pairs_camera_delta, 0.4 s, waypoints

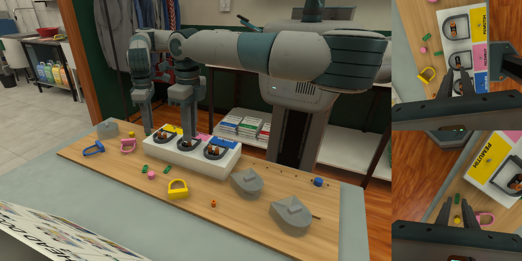R -181 -10 888, 3 86 50, -7 50 -86, 28. L -17 14 693, 2 87 50, 48 -45 75, 20. Camera 1327, -3 -86 -50

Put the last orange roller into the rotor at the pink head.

R: position x=+0 y=+0 z=-1 | L: position x=+53 y=+109 z=-117 rotation rx=+0.1 ry=+0.1 rz=+0.0 grip=+8
